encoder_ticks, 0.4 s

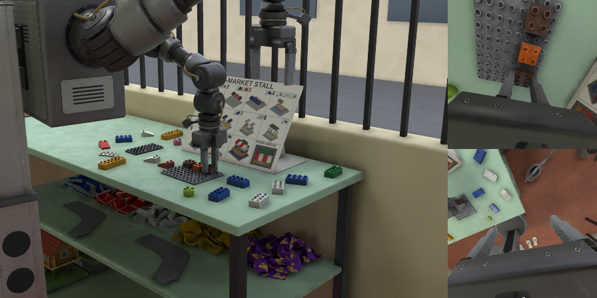R joints 132 40 -116 117 -78 29 163, 459 -292 363, 0 0 -100, 0 -100 0, 110. L joints 85 5 -116 79 -63 -1 85, 528 74 29, 0 0 -100, 99 16 0, 31. Torso joints 763. Base. Camera -402 -1291 560, 56 78 -27, 81 -59 0
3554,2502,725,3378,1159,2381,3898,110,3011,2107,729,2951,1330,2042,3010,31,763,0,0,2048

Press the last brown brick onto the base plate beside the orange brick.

3551,2499,723,3370,1159,2381,3892,110,2988,2098,719,2915,1346,2039,2988,0,763,0,0,2048
